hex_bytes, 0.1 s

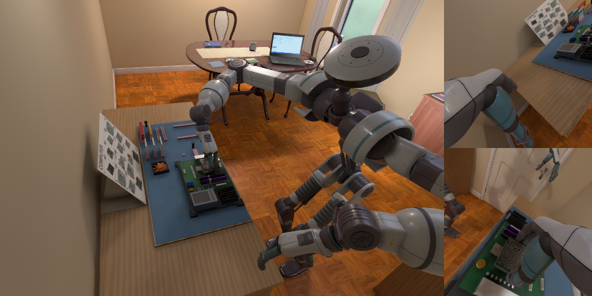R 7 855 939, -1 100 1, 34 1 -94, 79, tips 22 8 154, 34 107 155, 9 107 154. L 254 713 364, 1 100 -1, 100 -1 -1, 119, tips 22 14 152, 30 -130 154, 6 -130 154. Base. Camera 949, 5 63 78, 100 -9 0

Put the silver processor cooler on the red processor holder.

80180181780080080076A800800800800800800800800800800800800800800800000800800800800800800800800800800800800
